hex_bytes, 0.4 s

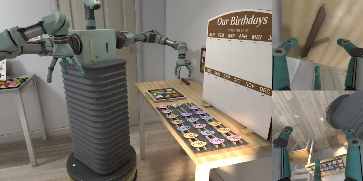R -329 209 893, 0 100 0, 66 0 75, 142, tips 0 -82 147, 71 41 147, -71 41 147. L 367 413 1639, 0 100 0, -49 0 -87, 117, tips 0 66 146, 58 -33 147, -57 -33 146. Base. Camera 468, -1 31 95, 100 4 0

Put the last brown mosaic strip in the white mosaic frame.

8008008008008008000008008008008008008008008008007F570A7E37FB7EC21160780079D8067688498058A585D806800800800
